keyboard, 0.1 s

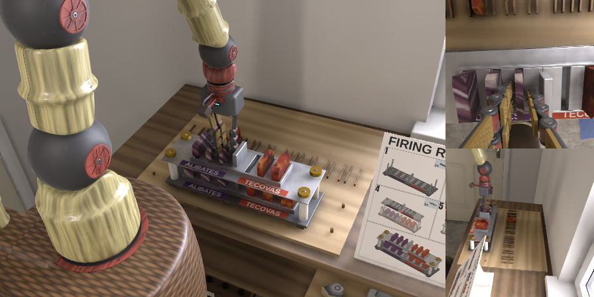R -52 801 982, 0 100 0, 88 0 -47, 20. Base. Camera 956, -5 63 77, 100 8 0

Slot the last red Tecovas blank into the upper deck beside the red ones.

> r13
